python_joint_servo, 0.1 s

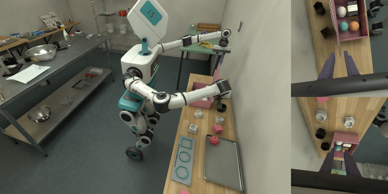R joints 98 37 -87 69 -53 79 -59, 565 -107 231, -1 65 -76, -100 -1 1, 30. L joints 101 32 -78 40 95 -107 -78, 601 319 241, 0 -21 -98, -100 0 0, 30. Torso joints 337. Base. Camera 412 -918 852, -27 71 -65, 94 34 -3
right.servo_j([1.704, 0.651, -1.511, 1.201, -0.920, 1.370, -1.025])
right.gripper.move(0.030)
left.servo_j([1.769, 0.564, -1.364, 0.702, 1.653, -1.866, -1.366])
left.gripper.move(0.030)
torso.move(0.337)
base.move(0.000, 0.000, 0.000)

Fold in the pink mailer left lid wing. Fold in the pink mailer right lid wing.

right.servo_j([1.665, 0.515, -1.516, 1.038, -0.943, 1.345, -1.073])
left.servo_j([1.769, 0.566, -1.363, 0.707, 1.654, -1.866, -1.364])
